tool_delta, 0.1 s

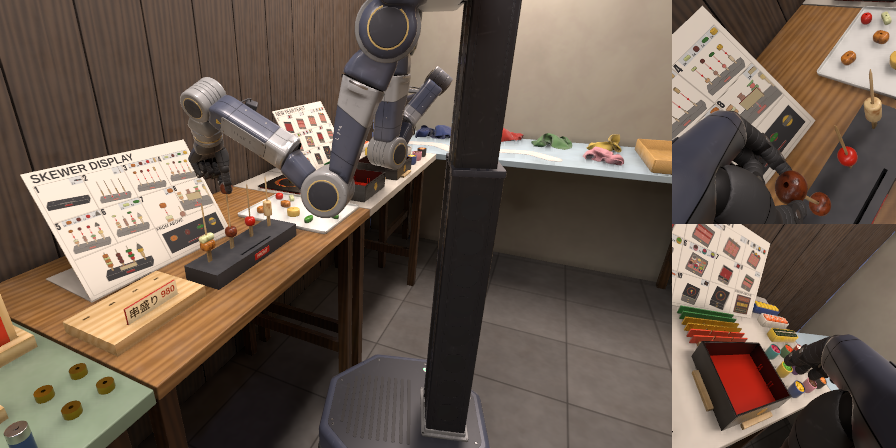R 254 244 1505, -9 94 33, -25 -34 91, 96, tips 15 -12 123, 21 106 124, 4 106 125, -13 107 122, -28 104 102. L -268 296 935, 19 98 2, 54 -9 -84, 13, tips 15 -26 124, 15 -64 125, 7 -45 63, -10 -42 56, -22 -42 51. Base. Camera 497, 0 39 92, 100 1 0

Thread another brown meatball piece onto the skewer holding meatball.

R500500500t500500500 L499500508500500500487t501488497i502511497r500500500l500500500 B500500500
